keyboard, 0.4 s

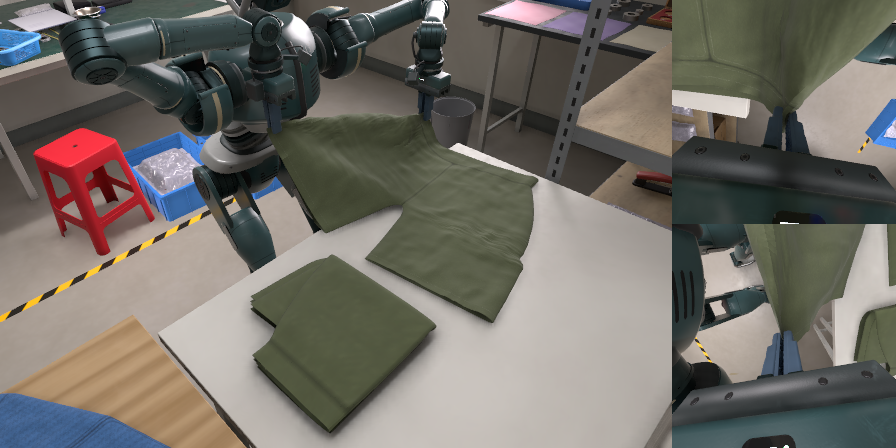R -155 521 975, 0 100 1, 70 1 -72, 3. L 209 636 1224, -1 100 1, -68 -1 73, 7. Base. Camera 1525, -3 63 77, 100 4 0

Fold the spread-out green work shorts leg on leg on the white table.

R> d3 r20 s3 z2 L> d3 r10 s3 x2
